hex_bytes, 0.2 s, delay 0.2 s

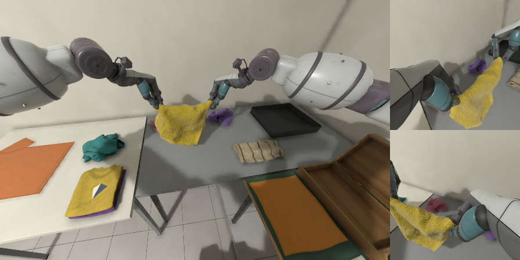R 81 319 535, -43 89 -17, -31 3 95, 0, tips 22 47 154, 31 63 155, 5 56 153. L -162 293 491, 32 95 -5, -24 3 -97, 0, tips 21 -50 153, 32 -65 156, 7 -55 152. Base. Head -10 42. Camera 1415, 0 67 74, 100 0 0

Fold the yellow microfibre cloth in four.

81E80B7B47F27D57F6FFF8008008008008008008008008007E87FE81080D80777DFFF800800800800800800800800800800800800800800
